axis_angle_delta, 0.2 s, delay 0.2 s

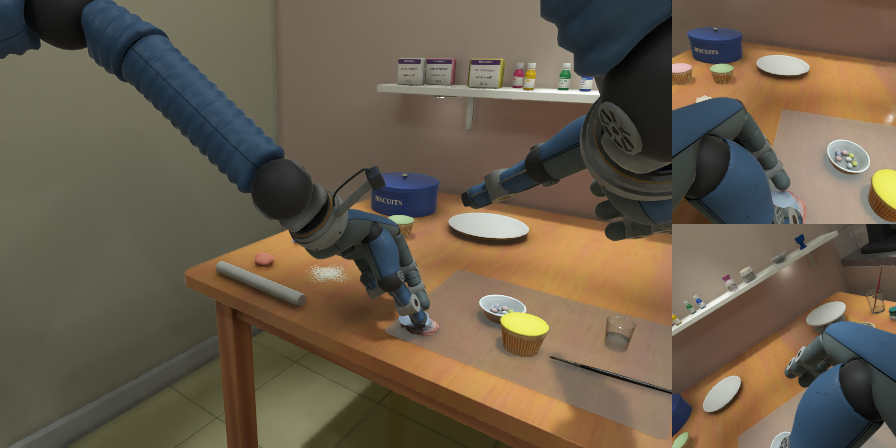R 680 -485 270, 47 69 -54, 80 -59 -6, 154, tips 26 -17 196, 37 167 199, 7 168 200, -22 168 194. L 729 -300 37, 19 -54 -82, -92 -39 4, 14, tips 26 -47 198, 28 -102 200, 11 -70 119, -18 -65 107. Camera 88 -616 421, 75 57 -33, 61 -80 1

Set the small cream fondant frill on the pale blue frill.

right position: 0.0 0.0 0.0; rotation: -0.39 -0.91 -0.18 0.1
left position: -0.1 0.0 0.2; thumb: 0.0 -0.1 0.0; index: 0.0 -0.1 0.0; middle: 0.0 0.0 0.0; ring: 0.0 0.0 0.0
